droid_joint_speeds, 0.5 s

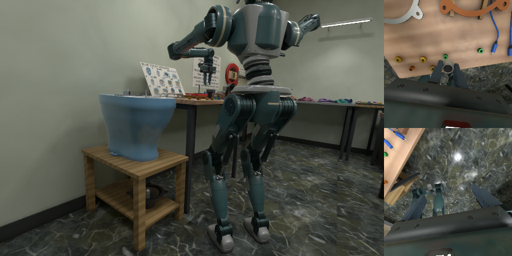R joints -22 122 24 126 114 -72 45, 348 -296 1025, 0 0 -100, 0 -100 0, 110. L joints 72 26 -75 99 75 -98 81, 446 72 917, 1 0 -100, 18 -98 1, 26. Torso joints 392. Base. Camera -878 643 846, 93 -33 -18, -33 -94 5

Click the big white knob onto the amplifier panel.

[0.00, 0.00, 0.00, 0.00, 0.00, 0.00, 0.00, 0.00, -0.09, 0.75, 0.12, 0.37, 0.11, 0.07, -0.20, 0.90, -0.001, 0.000, 0.000, 0.000]
